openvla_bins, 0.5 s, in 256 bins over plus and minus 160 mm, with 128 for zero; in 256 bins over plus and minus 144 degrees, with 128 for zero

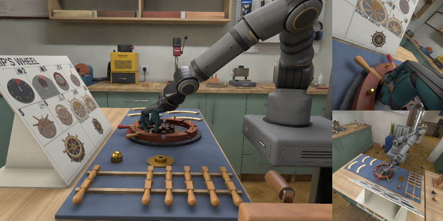R -58 73 793, -15 97 21, -72 -25 65, 1, tips 16 29 90, 16 46 91, 6 38 53. Base. Camera 268, 1 -98 -21

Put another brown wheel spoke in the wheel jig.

128 128 128 128 128 128 29 127 123 129 127 135 129 128 128 131 128 128 128
